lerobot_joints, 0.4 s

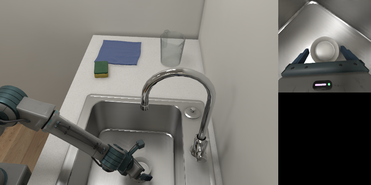R joints 82 34 -11 95 49 38 -81, 150 -622 767, 38 -37 -85, -71 -71 -1, 110. Torso joints 302. Camera -388 -668 1666, 74 6 -67, 9 -100 0
{"j1.pos": 81.6, "j2.pos": 34.3, "j3.pos": -10.7, "j4.pos": 94.9, "j5.pos": 49.2, "j6.pos": 38.0, "j7.pos": -80.5, "grip.pos": 100, "t1.pos": 302.2}

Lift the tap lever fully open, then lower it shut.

{"j1.pos": 81.7, "j2.pos": 31.7, "j3.pos": -11.3, "j4.pos": 94.4, "j5.pos": 48.7, "j6.pos": 39.8, "j7.pos": -78.9, "grip.pos": 95, "t1.pos": 302.3}
